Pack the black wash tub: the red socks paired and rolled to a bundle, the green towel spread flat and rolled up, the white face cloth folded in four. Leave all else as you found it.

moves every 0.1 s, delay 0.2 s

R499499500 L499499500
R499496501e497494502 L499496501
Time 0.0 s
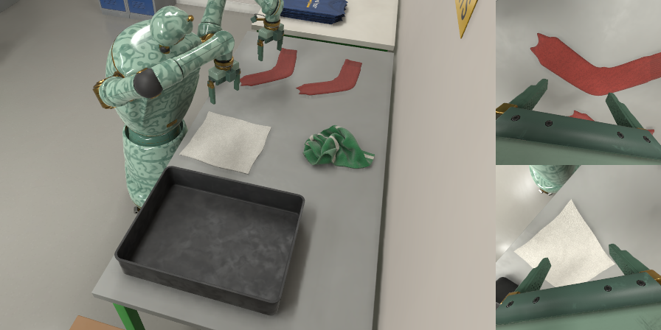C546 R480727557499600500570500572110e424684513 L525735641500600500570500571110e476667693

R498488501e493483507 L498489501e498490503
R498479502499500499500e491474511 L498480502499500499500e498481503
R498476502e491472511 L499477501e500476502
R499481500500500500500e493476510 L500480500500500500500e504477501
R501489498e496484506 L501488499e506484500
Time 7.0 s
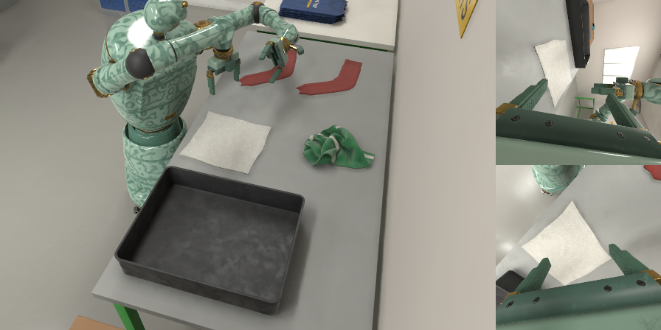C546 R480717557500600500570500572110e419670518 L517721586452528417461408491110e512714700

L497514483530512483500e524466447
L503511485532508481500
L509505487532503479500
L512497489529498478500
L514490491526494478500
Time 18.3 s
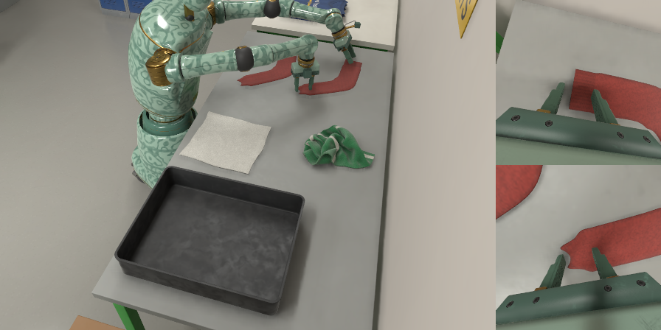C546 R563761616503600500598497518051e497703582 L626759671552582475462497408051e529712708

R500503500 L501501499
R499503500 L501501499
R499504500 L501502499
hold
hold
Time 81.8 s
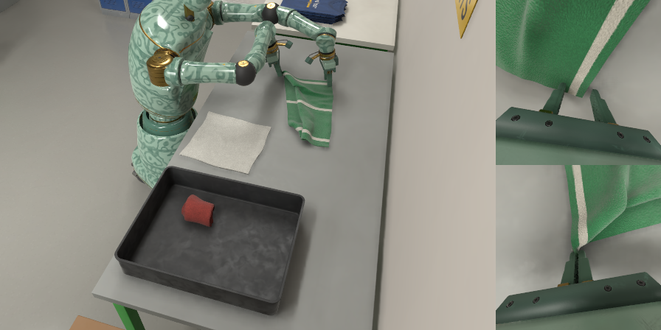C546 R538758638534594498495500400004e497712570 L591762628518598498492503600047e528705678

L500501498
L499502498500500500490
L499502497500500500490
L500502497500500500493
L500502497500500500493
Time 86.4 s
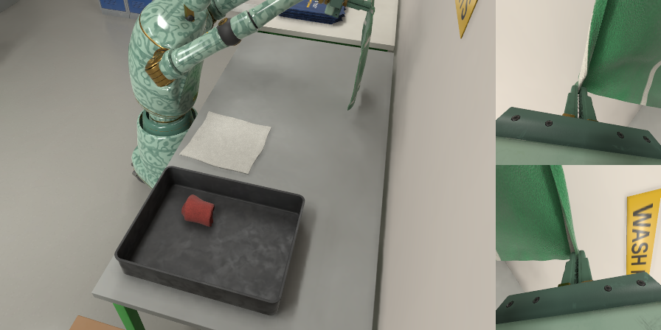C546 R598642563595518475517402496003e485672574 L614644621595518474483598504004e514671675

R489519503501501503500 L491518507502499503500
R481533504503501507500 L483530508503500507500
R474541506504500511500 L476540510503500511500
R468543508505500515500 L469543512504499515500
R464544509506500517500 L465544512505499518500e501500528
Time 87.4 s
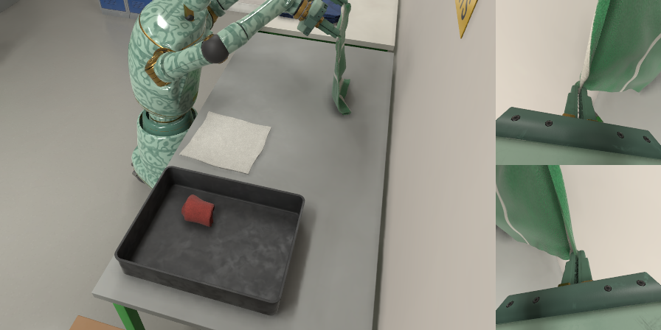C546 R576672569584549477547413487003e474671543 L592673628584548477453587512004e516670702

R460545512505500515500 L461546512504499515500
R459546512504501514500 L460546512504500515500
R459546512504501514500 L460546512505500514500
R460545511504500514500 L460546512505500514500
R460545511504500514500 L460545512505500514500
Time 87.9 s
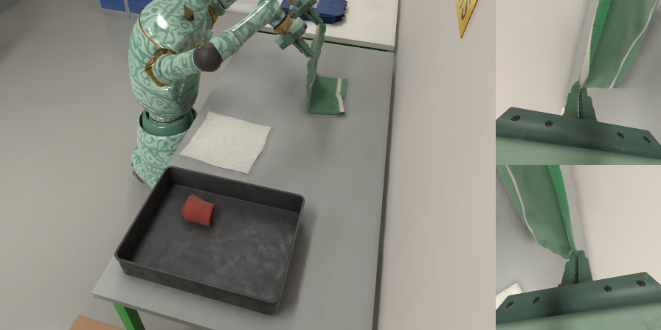C546 R556696575570569481567428482003e469673534 L572697633570569481433572517004e516672713

R461543511504501514500 L460543512504500514500
R461541512504501514500 L461542512504500514500
R461540512504501514500 L461541511504500514500
R462539511504500513500 L462539511505500514500
R462539511504500513500 L463539510505500514500
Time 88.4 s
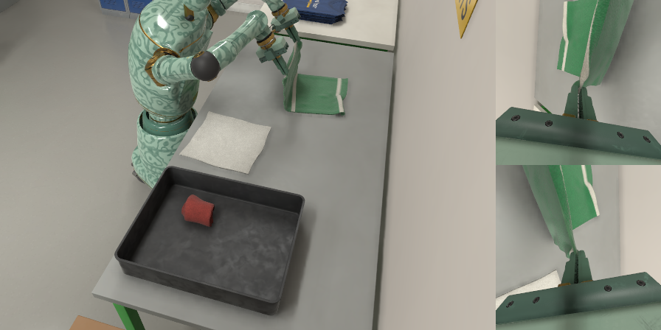C546 R536718580552584486581446478003e467678528 L552719639552584486419554521004e517678719

R462538511504500513500 L462538510504500514500
R463537511504500513500 L463537511503500513500
R465535510504501512500 L465535511503500512500
R469532509503501511500 L468532509504500511500
R471529508503500510500 L471530508503500511500
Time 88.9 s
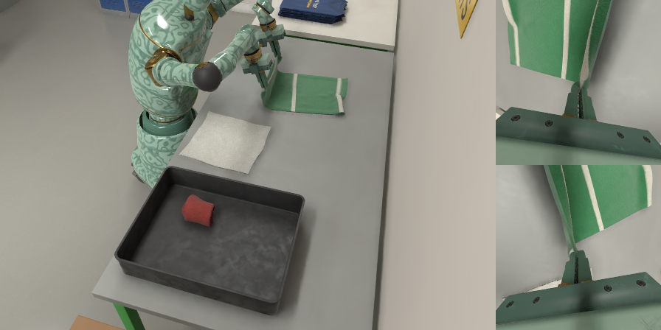C546 R517739586531595492591468475003e469687525 L532739644532594492409533524004e520685721

R473527508503500509500 L474528507503500510500
R476525507502500508500 L476525507502500508500
R480521506502500506500 L480521505502501506500
R485515505501500505500 L485515504501500505500
R491508502501500503500 L491508502
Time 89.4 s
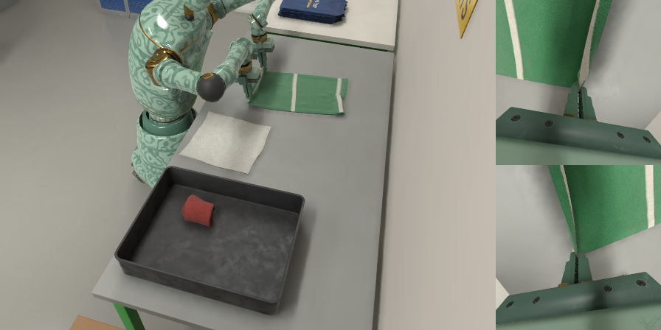C546 R502754590515599496595485473003e471695523 L518755648515599497404515525004e523693721

L497502501500500501500
hold
hold
hold
B491500500
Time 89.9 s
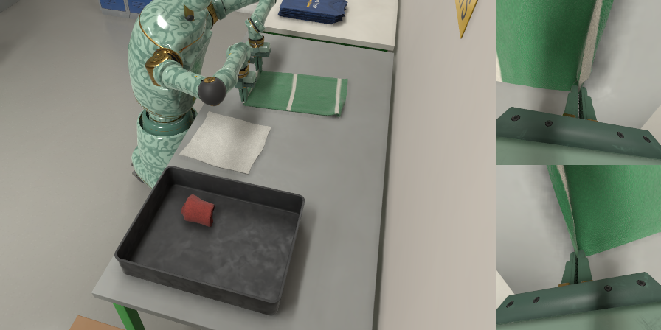C546 R498759591511599498596489473003e472698523 L514759649511599497404511525004e523696721

B477500500
B466500501
B463500501
B471500500
B486500500
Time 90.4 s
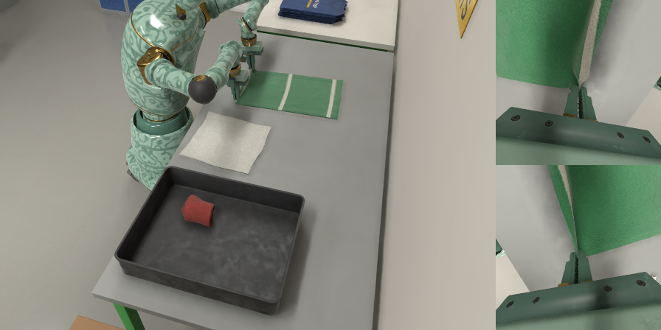C546 R488758594511599497596489473003e464698525 L504759652511599497404511525004e515696723

hold
L501501500
hold
hold
hold
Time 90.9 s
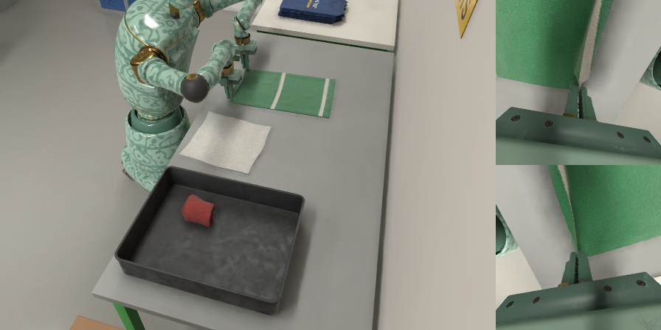C546 R483759595510599498596489473003e457698527 L499760654511599497404511525004e508696725

hold
hold
R498499498500500500510 L498499498500500500510
R497499496500500500518 L498499496500501500517
R496498494 L497498495
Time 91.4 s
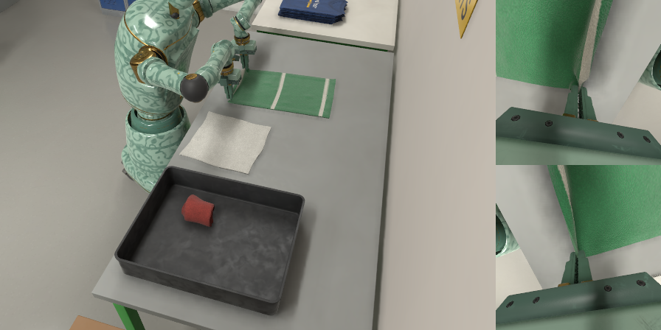C546 R483759595510599498596489473004e457698527 L498760654511599497404511525004e508696725

R494497494500500500511 L495496494500501501510
R489492497500500501500 L489492496500501502500
R485486502500500503510 L484486498500501503511
R485479507501500504500 L483479498501500504500
R488476510502500505506 L484475497502500505506
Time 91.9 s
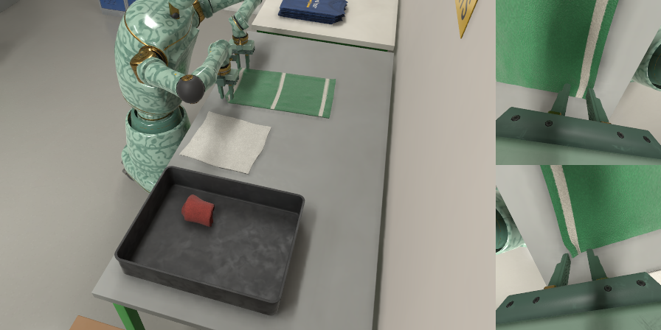C546 R479756593509600498596490473042e454698525 L495757651509600497404509527042e509695722

R494478508502500506500 L490477495502500506500
R499483506501500506500 L495482495501500505500
R500490504 L498490497
L499497500500500501500
hold
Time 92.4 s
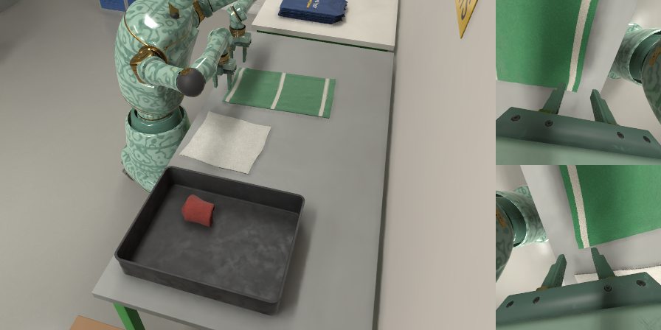C546 R475746597500600500596500473048e454693527 L490746649501600500404501527048e508690719

L500500500
hold
hold
R501505501 L500506501
R503516504500500499500 L502517504500500499500
R505525506500500498500 L505525506500499498500
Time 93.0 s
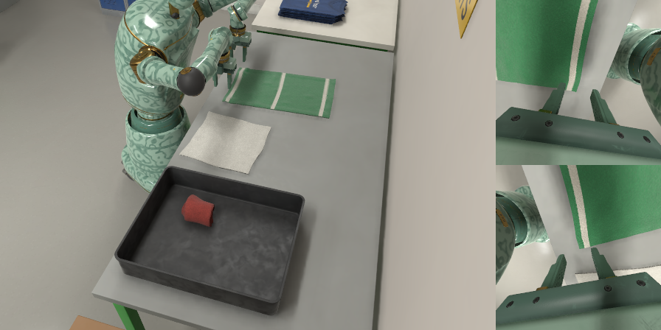C546 R475745597500600500596500473048e455692528 L490746649500600500404500527048e508690719

R506527506499499498500 L505527507500499498500
R505524505499499498500 L504524506
R504519505 L503519505500500499500
R502513503 L502513503
R500507501 L500508501500500499500
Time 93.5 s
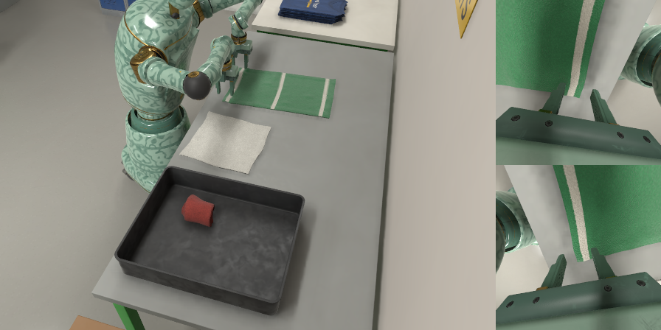C546 R478757599502600499597498474048e459698530 L492758652502600500403502526048e509696722

R500503500 L499503500
R499502500 L499502500
R500502500500500499488 L500502500500500500488
R501501500 L501501500
R502500500500500500488 L502501500500500500486
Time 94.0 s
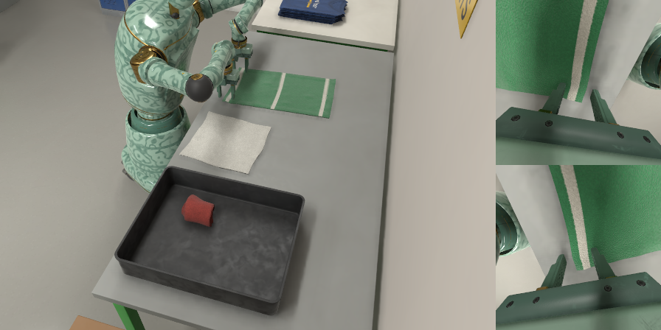C546 R479761600503600499597497474048e460701530 L492762652503600500404503526048e510699722

R502500500 L502501500
R502501499500500500490 L502501500500500500490
R503502499500500500490 L503502500500500500490
R503502499500500500493 L503502500500499501493
R502502500500500500493 L503502500500499501493
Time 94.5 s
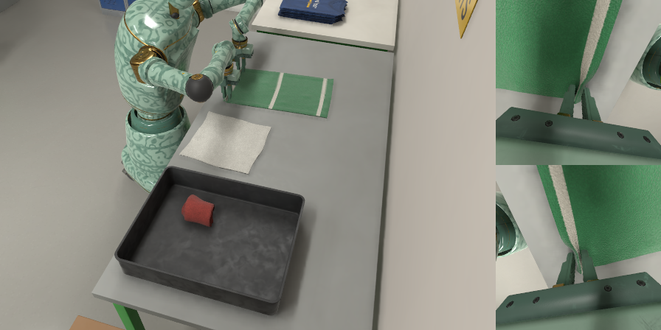C546 R480762600503600499597496474014e461701530 L493762652504600499404504526014e510699722

R502502500 L502502500500500500500
hold
hold
hold
R502496499501500504500 L502495499501500504500
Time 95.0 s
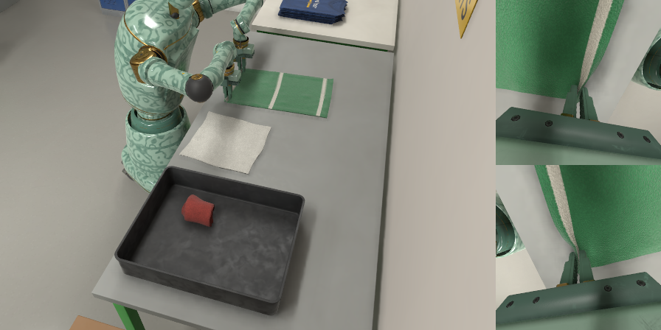C546 R481762600503600499597496474006e461701531 L494762652504600499403504526007e509699722

R504488498502499508500 L504488499502500508500
R505480498503499511490 L507479498503499512500
R506475497504500514500 L508474498504499515500
R512482496505500520500 L512482497505500520500
R518494494506500525500 L518494495506500524490
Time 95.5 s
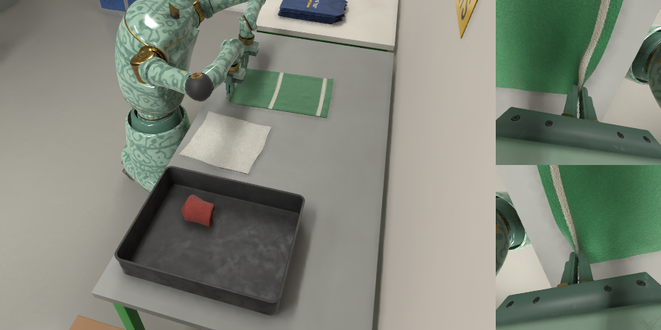C546 R482756599491600502596509475005e460699531 L497756651490599503404490525006e509697722

R521503494507500526500 L522503494507500525500
R521507494507500524500 L522506494507500524500
R521510494505500522500 L521510495506500522500
R520513494504500519500 L520513495505500519500
R516512496504500515500 L516512496504500515500
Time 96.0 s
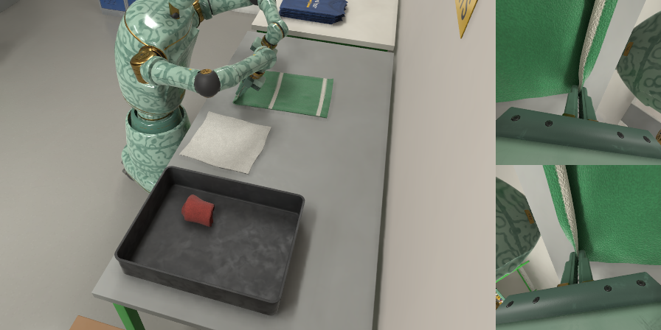C546 R493754596450585514582552479004e467701538 L507754649449585514418447521004e512699711

R511509497503500511500 L512509497503500510500
R506505498501499506500 L507505499501500505500
R503502499500499502510 L503502500500501502510
R501500499500500500505 L500500500500501500505
R500501499499500499504 L499499500500500500503
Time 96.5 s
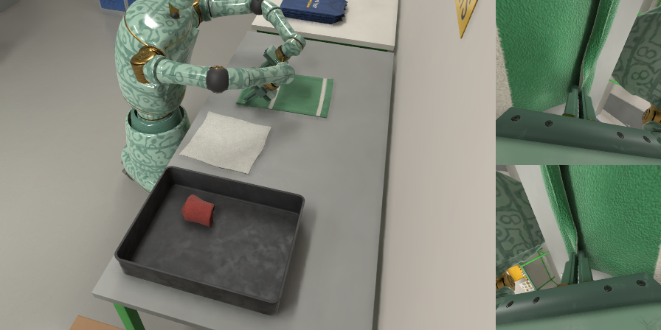C546 R500759595432571518569570482006e475705550 L514759647432572517431430518004e514704698

R499500499 L500498500
R499499500499500499510 L499497500500500500512
R499499500 L499498500
R501499499499500497512 L501497500500500497511
R507487497496500485500 L506486499496500484500
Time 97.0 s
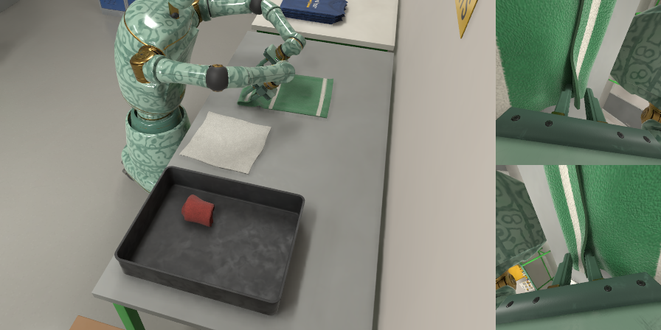C546 R500757595433572518569570482024e475704551 L514758647432571518431430518025e514703697

R511479496492500471507 L511477498493500471507
R500476501490500462500 L499475500491500463500
R486482505490500460504 L485483503490500461504
R482489506493500466500 L482490504490500467500
R485492505495500475500 L485493503492500476500
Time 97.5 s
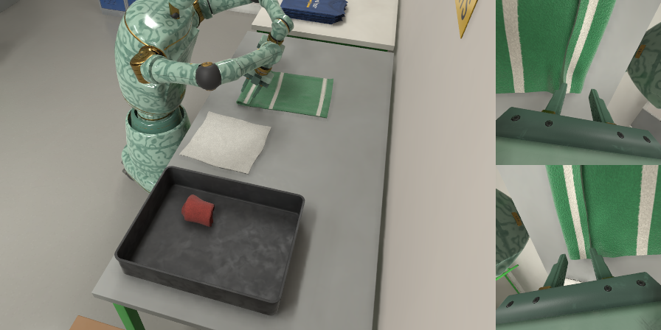C546 R501750594469595507592531476046e468696541 L514750647470595509408468524046e511694708

R492496503497500487500 L491496502496500487500
R496498501499500496500 L496498501
hold
hold
hold
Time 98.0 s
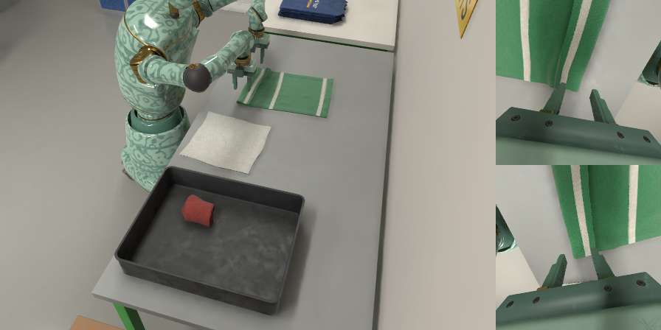C546 R495747596500600501597500475046e459692532 L509748648500600500403500525046e508690721

hold
hold
R499500501 L499500501
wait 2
R499500500
hold
R498504500499500499500 L500504500500500499500
R496512500499500498500 L500513499500500497500
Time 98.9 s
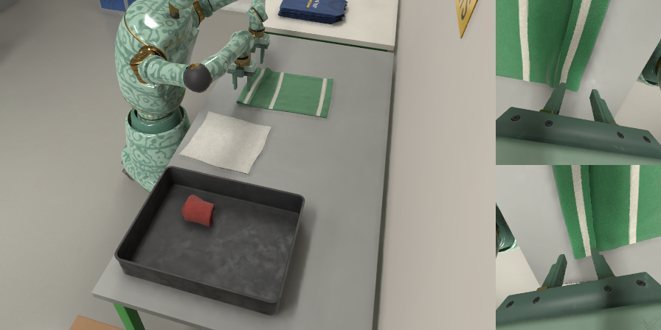C546 R495748596500600501597500475046e459692532 L509748648499600500403499525046e508690721

R495521500499500497500 L501521498500500496500
R495526500499500497500 L501526498499500497500
R496524500499500497500 L500525499499500497500
R498518501 L499519501
R498510501500500499487 L499510501500500499488
